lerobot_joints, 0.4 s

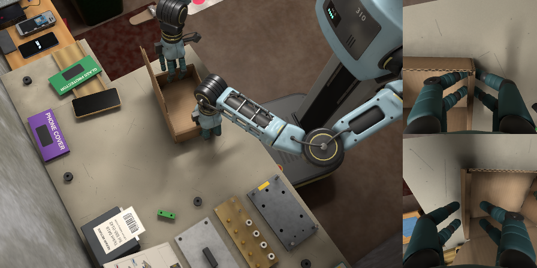R joints 98 37 -117 85 105 -55 -51, 548 -153 68, 10 23 -97, -5 97 22, 34, tips 18 -25 131, 19 25 131, -19 25 131, -19 -25 131. L joints 68 17 -80 76 68 -90 -31, 509 53 34, 0 4 -100, -3 100 4, 2, tips 18 10 126, 19 -9 127, -19 -9 127, -19 9 126. Torso joints 704. Base. Camera 745 471 1114, -18 -35 -92, -93 35 5
{"right_j1.pos": 97.7, "right_j2.pos": 37.0, "right_j3.pos": -117.3, "right_j4.pos": 84.6, "right_j5.pos": 105.5, "right_j6.pos": -55.2, "right_j7.pos": -51.2, "right_grip.pos": 30, "right_thumb_x.pos": 18.4, "right_thumb_y.pos": -24.8, "right_thumb_z.pos": 130.5, "right_index_x.pos": 18.6, "right_index_y.pos": 24.9, "right_index_z.pos": 130.9, "right_middle_x.pos": -18.6, "right_middle_y.pos": 25.4, "right_middle_z.pos": 130.6, "right_ring_x.pos": -18.6, "right_ring_y.pos": -25.0, "right_ring_z.pos": 130.8, "left_j1.pos": 68.0, "left_j2.pos": 16.5, "left_j3.pos": -80.0, "left_j4.pos": 75.5, "left_j5.pos": 67.6, "left_j6.pos": -89.6, "left_j7.pos": -30.8, "left_grip.pos": 2, "left_thumb_x.pos": 18.1, "left_thumb_y.pos": 10.0, "left_thumb_z.pos": 126.5, "left_index_x.pos": 18.6, "left_index_y.pos": -8.6, "left_index_z.pos": 126.7, "left_middle_x.pos": -18.6, "left_middle_y.pos": -9.4, "left_middle_z.pos": 126.8, "left_ring_x.pos": -18.6, "left_ring_y.pos": 9.1, "left_ring_z.pos": 126.4, "t1.pos": 703.7, "forward.pos": 0.0, "left.pos": 0.0, "turn_left.pos": 0.0}

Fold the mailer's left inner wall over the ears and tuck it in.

{"right_j1.pos": 92.4, "right_j2.pos": 43.6, "right_j3.pos": -107.9, "right_j4.pos": 86.1, "right_j5.pos": 114.1, "right_j6.pos": -46.6, "right_j7.pos": -61.2, "right_grip.pos": 28, "right_thumb_x.pos": 18.4, "right_thumb_y.pos": -22.8, "right_thumb_z.pos": 130.5, "right_index_x.pos": 18.6, "right_index_y.pos": 22.4, "right_index_z.pos": 130.9, "right_middle_x.pos": -18.6, "right_middle_y.pos": 23.5, "right_middle_z.pos": 130.6, "right_ring_x.pos": -18.6, "right_ring_y.pos": -23.0, "right_ring_z.pos": 130.8, "left_j1.pos": 67.5, "left_j2.pos": 16.2, "left_j3.pos": -80.2, "left_j4.pos": 74.3, "left_j5.pos": 67.5, "left_j6.pos": -88.9, "left_j7.pos": -31.7, "left_grip.pos": 0, "left_thumb_x.pos": 18.2, "left_thumb_y.pos": -6.4, "left_thumb_z.pos": 117.6, "left_index_x.pos": 18.6, "left_index_y.pos": 19.8, "left_index_z.pos": 107.2, "left_middle_x.pos": -18.6, "left_middle_y.pos": 18.5, "left_middle_z.pos": 107.9, "left_ring_x.pos": -18.6, "left_ring_y.pos": -19.3, "left_ring_z.pos": 107.4, "t1.pos": 703.1, "forward.pos": 0.0, "left.pos": 0.0, "turn_left.pos": 0.0}
